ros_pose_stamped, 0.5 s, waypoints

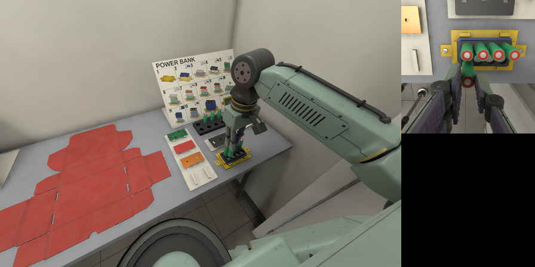R 481 -255 121, 0 0 -100, 9 -100 0, 16. Base. Head -22 46. Camera 231 -31 490, 64 -26 -72, -38 -93 0
pose: {position: {x: 0.4813, y: -0.2546, z: 0.1210}, orientation: {x: 0.999, y: 0.045, z: 0.001, w: 0.002}}
gripper: {position: 0.0163}
base: {forward: 0.0000, left: 0.0000, turn_left: 0.000}
head: {pan: -0.389, tilt: 0.800}

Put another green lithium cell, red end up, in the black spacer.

pose: {position: {x: 0.4835, y: -0.2539, z: 0.1068}, orientation: {x: 0.999, y: 0.045, z: -0.002, w: 0.001}}
gripper: {position: 0.0107}
base: {forward: -0.0005, left: -0.0003, turn_left: 0.000}
head: {pan: -0.387, tilt: 0.800}
